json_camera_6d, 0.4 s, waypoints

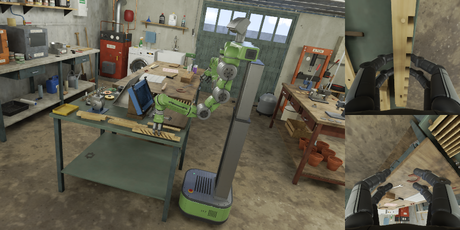R 331 -352 2414, -32 65 69, -87 8 -48, 48, tips 18 -32 147, 18 32 146, -18 32 146, -18 -32 146. L -111 124 1696, -14 91 40, -18 38 -91, 28, tips 18 21 146, 18 -23 146, -18 -23 146, -18 21 146. Base. Camera 833, 14 -91 -39
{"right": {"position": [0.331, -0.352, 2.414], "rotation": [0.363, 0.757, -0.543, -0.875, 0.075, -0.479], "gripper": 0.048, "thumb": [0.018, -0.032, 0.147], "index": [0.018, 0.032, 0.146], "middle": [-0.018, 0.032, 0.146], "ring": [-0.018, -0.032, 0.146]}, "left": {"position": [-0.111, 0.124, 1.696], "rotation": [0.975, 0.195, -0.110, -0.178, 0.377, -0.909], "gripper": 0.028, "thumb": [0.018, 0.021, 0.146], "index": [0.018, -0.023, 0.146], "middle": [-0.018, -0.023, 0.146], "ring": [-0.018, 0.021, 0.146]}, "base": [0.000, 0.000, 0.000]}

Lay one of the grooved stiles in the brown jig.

{"right": {"position": [0.331, -0.352, 2.414], "rotation": [0.368, 0.752, -0.547, -0.872, 0.076, -0.483], "gripper": 0.049, "thumb": [0.018, -0.032, 0.147], "index": [0.018, 0.032, 0.146], "middle": [-0.018, 0.032, 0.146], "ring": [-0.018, -0.032, 0.146]}, "left": {"position": [-0.071, 0.071, 1.730], "rotation": [0.911, 0.271, -0.311, -0.390, 0.323, -0.862], "gripper": 0.013, "thumb": [0.018, -0.017, 0.123], "index": [0.018, 0.029, 0.111], "middle": [-0.018, 0.028, 0.111], "ring": [-0.018, -0.028, 0.112]}, "base": [0.000, 0.000, 0.000]}
